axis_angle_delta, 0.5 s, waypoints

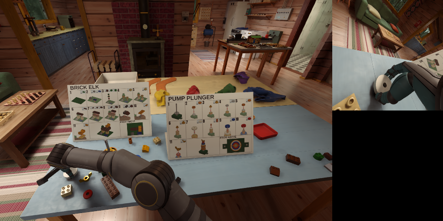R 423 526 800, 0 0 -100, 77 64 0, 44, tips 13 12 105, 20 68 106, 5 67 105. Base. Head -5 34. Camera 28 152 1356, 83 -7 -56, -9 -100 0

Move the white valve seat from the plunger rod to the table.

position: -0.1 0.0 -0.6; rotation: 0.83 -0.01 -0.55 0.1; gripper: 4.2; thumb: -0.1 -0.1 0.0; middle: 0.0 0.0 0.0
base: 0.0 0.0 0.0
head: 0.1 -0.1
